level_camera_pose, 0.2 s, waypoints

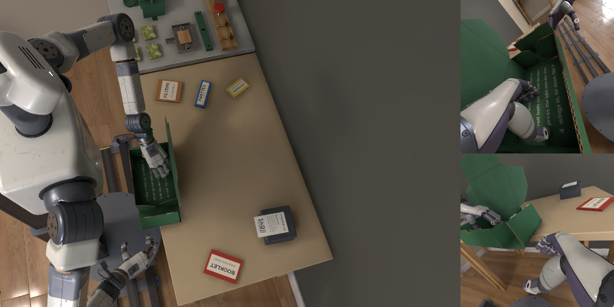R -232 1496 270, -13 58 80, 97 -10 24, 72, tips 15 3 125, 21 90 126, 4 90 125, -12 91 122, -28 92 108. L -188 1472 556, 0 100 -1, -55 1 84, 69, tips 14 -5 124, 22 -88 125, 4 -88 125, -12 -89 121, -27 -91 109. Base. Camera 2268, 7 92 39, 100 -8 0
R442874318487558580597490524072t500500500i500500500m500500500r500500500l500500500 L453868389500600499445501584069t500500500i500500500m500500500r500500500l500500500 B500500500

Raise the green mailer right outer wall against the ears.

R443879323486556582596488524072l500501500 L453870390501600498445502583067t501498501i499500500
